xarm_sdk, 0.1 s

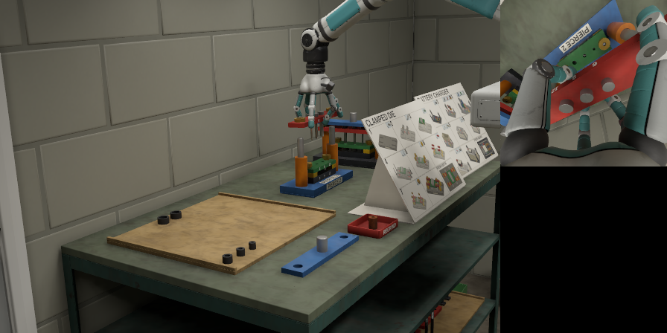R 744 -121 210, 1 0 -100, 100 4 1, 49, tips 0 -31 145, 99 -35 138, 18 29 146, -17 28 147, -99 -36 138. Base. Camera -247 1588 544, 58 -78 -23, -81 -58 -4
arm.set_servo_cartesian([744.1, -120.5, 209.9, 179.6, 0.2, 92.4])
arm.set_gripper_position(263)
arm.move_thumb(0.0, -30.6, 145.4)
arm.move_index(98.9, -35.4, 138.3)
arm.move_middle(18.2, 28.5, 146.5)
arm.move_ring(-17.3, 28.2, 146.6)
arm.move_little(-99.3, -35.6, 137.8)
base.move(0.0, 0.0, 0.0)

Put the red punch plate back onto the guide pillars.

arm.set_servo_cartesian([744.2, -121.7, 191.6, 178.9, 0.3, 91.9])
arm.set_gripper_position(183)
arm.move_thumb(0.0, -16.3, 138.8)
arm.move_index(95.7, -31.1, 140.9)
arm.move_middle(11.2, 14.5, 140.5)
arm.move_ring(-9.3, 13.2, 139.7)
arm.move_little(-96.2, -31.3, 140.5)
